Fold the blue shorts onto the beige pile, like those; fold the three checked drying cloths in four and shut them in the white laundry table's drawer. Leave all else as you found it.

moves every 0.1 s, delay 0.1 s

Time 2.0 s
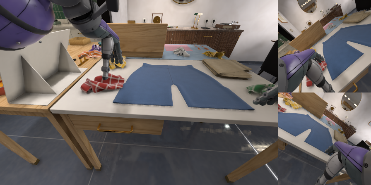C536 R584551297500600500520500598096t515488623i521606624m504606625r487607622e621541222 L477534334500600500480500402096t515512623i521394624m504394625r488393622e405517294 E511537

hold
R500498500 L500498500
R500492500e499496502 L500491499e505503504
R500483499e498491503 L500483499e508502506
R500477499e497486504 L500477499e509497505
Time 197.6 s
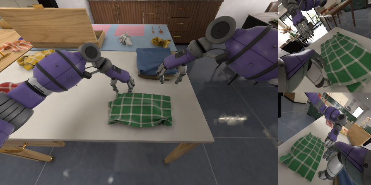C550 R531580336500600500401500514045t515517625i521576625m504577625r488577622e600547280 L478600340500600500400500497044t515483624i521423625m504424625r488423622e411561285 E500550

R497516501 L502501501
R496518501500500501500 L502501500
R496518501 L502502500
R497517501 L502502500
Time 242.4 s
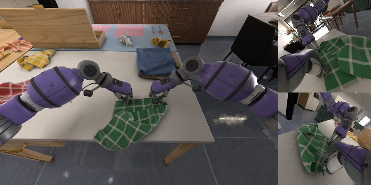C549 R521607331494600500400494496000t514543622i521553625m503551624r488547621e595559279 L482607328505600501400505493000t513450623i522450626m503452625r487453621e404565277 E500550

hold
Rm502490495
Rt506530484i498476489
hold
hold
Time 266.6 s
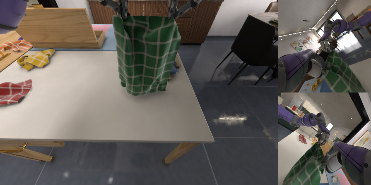C550 R523523344465591522414460531000t515542623i521552626m503548624r488547621e600530283 L485523345534591522413540469000t513442616i523445625m503446624r487449622e406534290 E500550

R499522483497499496500 L500522483497501504500e490505492
R500520483497498497500 L501521483497502503500
R500520482497498497500 L500520482497502503500
R499520481496498497500 L500520481496502503500
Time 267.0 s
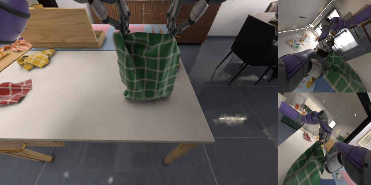C549 R523532337470594518412465531000t515542623i521552626m503548624r488547621e604532279 L485532337530594518411534469000t513442616i523445625m503446624r487449622e402537286 E500550

R499520480496497496500 L500519480496503504500
R500519480497497496500 L501519480497503504500
R500518481497497497500 L500519481497503503500
R499518480497497497500 L500518480497503503500
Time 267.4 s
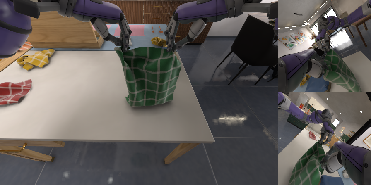C550 R523540329474596513409471529000t515542623i521552626m503548624r488547621e607535275 L485540329525596513409528471000t513442616i523445625m503446624r487449622e399540283 E500550

R499519480497497497500 L500518480497503503500
R500518480497497497500 L501518480497503503500
R500518480497497497500 L501519480497503503500
R499518480497497497500 L500518480497503503500
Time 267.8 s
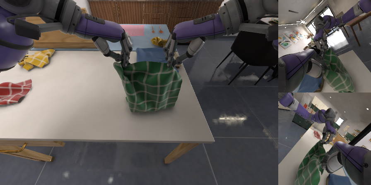C549 R523548320478597508407476527000t514542623i521552626m503548624r488547621e610537272 L485548321522597508406523474000t513442616i523446625m503446624r487449622e396542280 E500550

R499519480497497497500 L500519479497503503500
R499518480497497497500e506500491 L500518480497503503500
R500519480497497497500 L501519480497503503500
R500518480497497498500 L500518480497503503500
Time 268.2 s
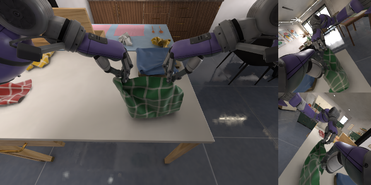C550 R523556312482598504405482524000t514542623i521552626m503548624r488547621e612538268 L485556312518598503404518477000t513442616i523446625m503446624r487449622e394545277 E500550

R500519479497497498500 L500518479497503503500
R500519479498497497500 L500518479497503503500t506486491
R499518479498497497500 L501519479497504502500
R499518479497496497500 L501518479498504502500e496502493
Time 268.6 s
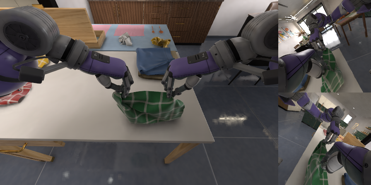C549 R523563303486599500403486520000t514542623i521552626m502549624r488547621e614539264 L485563303514599499403513480000t513441616i522446624m503446624r487449622e392547274 E500550

R499517480497496498500 L500517479498504503500
R500516481498497498500 L500515481498503503500
R500513484499498498500 L500513484498502502500
R500510488499498498500 L500510488499502501500
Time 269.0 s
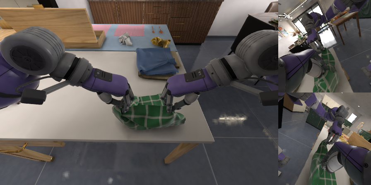C549 R523570295489599496402489516000t514542623i521552626m502549624r488547621e616540261 L485570295510599496402510485000t513441616i522446624m503446624r487449622e391549272 E500550

R500507491499498499500 L500507492499502501500
R500504496 L500504496
hold
hold
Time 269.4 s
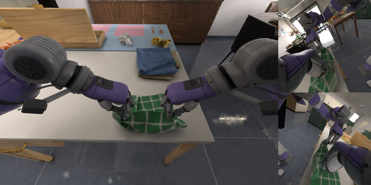C550 R523573292490599495401491514000t514542623i521552626m502549624r488547621e616541260 L485573292509599494401508487000t513441616i522446624m503446624r487449622e390550270 E500550

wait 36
R500497503 L500497503501499499500
R500494506500502501500 L500494506501497499500
R500490510501503501500 L499491510502496499500
R501488514502504502500 L499488514502495499500
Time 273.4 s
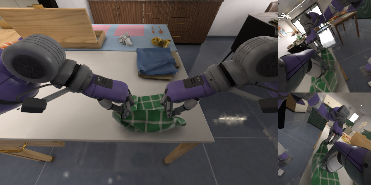C550 R523572293489599495402490515000t514542623i521552626m502549624r488547621e616541260 L485572293510599495402509485000t513441616i522446624m503446624r487449622e390550270 E500550

R501485517502504502500 L499484517503494498500
R501482520502505502500 L499482519503493498500
R501481521502506502500 L499481520503492498500
R501481521502506503500 L499481521503492498500
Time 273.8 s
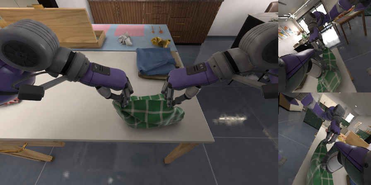C549 R523566300487599498403487521000t514542623i521552626m502549624r488547621e615540262 L484566300513599500403512477000t513441616i522446624m503446624r487449622e390547272 E500550

R501481520502505503500 L500481520504492498500
R501481520503505502500e497493507 L500481521504492498500
R501481521503506502500 L499481520504493498500
R501481520503505503500 L499481520503493498500
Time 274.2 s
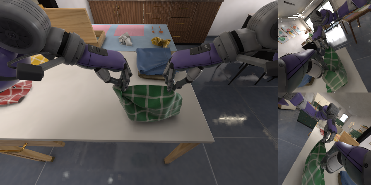C550 R523558308483599502405483528000t515542623i521552626m503548624r488547621e614538265 L484558309515599506407516467000t513441616i522446624m503446624r487449622e392545274 E500550

R501481520503505503500 L499481520503492498500
R501481520503505503500 L499481521504492497500
R501481520503505502500 L499481520504493497500
R500481520503505502500 L500481520504493497500
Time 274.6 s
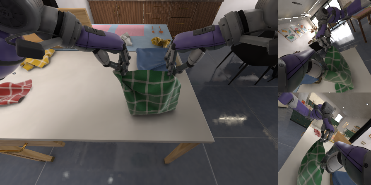C550 R524550317480598507408478534000t515542623i521552626m503548624r488547621e612536268 L484550317517598512412521458000t513441616i522446624m503446624r487449622e393542277 E500550

R501481520503505503500 L500482520504493498500
R501480521504505503500 L500481520504493498500
R501481520504504503500 L499481519504493498500
R501481520504504503500 L499481519504493497500
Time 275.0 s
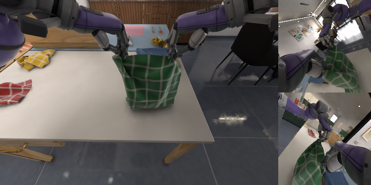C550 R524542326477596513412474539000t515542623i521552626m503548624r488547621e610535272 L484542326519596519417526451000t513441616i522446624m503446624r487449622e395540280 E500550

R501481520504505503500 L499481520504493497500
R501481520504505503500e496492507 L500481520504493497500t506487492e505490506
R501481519504504503500 L500481520504493498500
R501480519503504503500 L500480520503493498500
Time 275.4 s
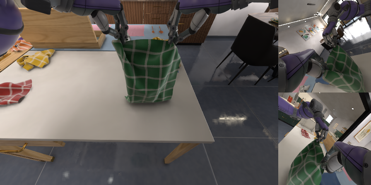C550 R524534334474595520416468543000t515542623i521552626m503548624r488547621e607533275 L484534334521594526423532445000t513440616i522446624m503445624r487449622e398536283 E500550

R500480519503504502500 L500480519503493498500
R500480519503504502500 L500480519503493498500
R500480519503504502500 L500479519503493498500
R500480518503504502500 L500480518503493498500
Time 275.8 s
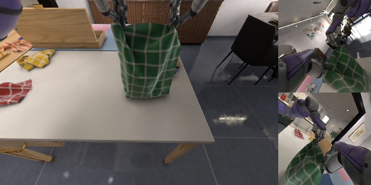C550 R524525343472593525419463546000t515542623i521552626m503548624r488547621e604529279 L484525343520593532430536439000t513440616i522446624m503445624r487449622e401532287 E500550

R500481516503503501500 L500481516502493498500
R501484513502502501500 L500484513502494498500
R500487510502502501500 L500487510501495499500
R500491507 L500491507501497500500
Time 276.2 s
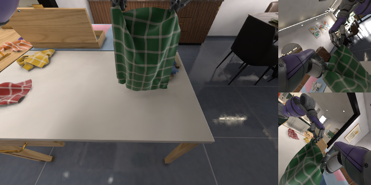C550 R524518349471591529422460548000t515542623i521552626m503548624r488547621e600526283 L484518349520591536437540434000t513440616i522446624m503445625r487449622e405528290 E500550

R500495504 L500496504
hold
R500500500
hold
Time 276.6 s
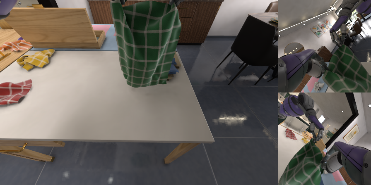C550 R524515351471591530423459548000t515542623i521552626m503548624r488547621e599525284 L484515352519591537438540432000t513440616i522446624m503445625r487449622e407527291 E500550

hold
hold
hold
hold
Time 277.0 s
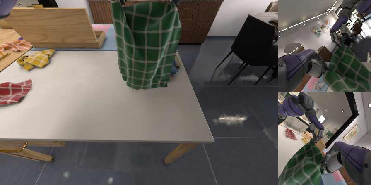C550 R524515351471591530423459548000t515542623i521552626m503548624r488547621e599525284 L484515351519591537438541433000t513440616i522446624m503445625r487449622e406527291 E500550

hold
hold
hold
hold
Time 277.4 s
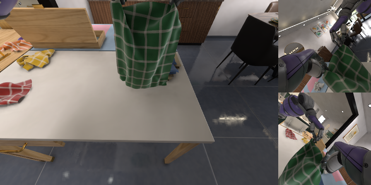C550 R524515351471591530423459548000t515542623i521552626m503548624r488547621e599525284 L484515351519591537438541433000t513440616i522446624m503445625r487449622e406527291 E500550

hold
hold
hold
hold
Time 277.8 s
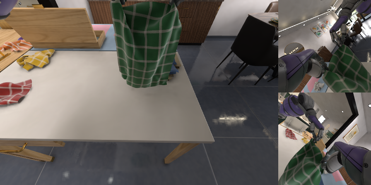C550 R524515351471591530423459548000t515542623i521552626m503548624r488547621e599525284 L484515351519591537438541433000t513440616i522446624m503445625r487449622e406527291 E500550

hold
hold
hold
hold
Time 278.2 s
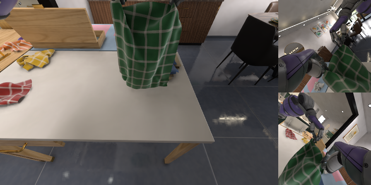C550 R524515351471591530423459548000t515542623i521552626m503548624r488547621e599525284 L484515351519591537438541433000t513440616i522446624m503445625r487449622e406527291 E500550

hold
hold
hold
hold
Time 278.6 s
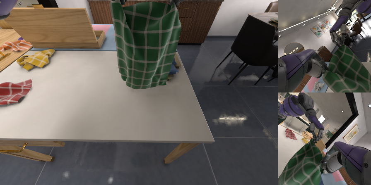C550 R524515351471591530423459548000t515542623i521552626m503548624r488547621e599525284 L484515351519591537438541433000t513440616i522446624m503445625r487449622e406527291 E500550

hold
hold
hold
hold
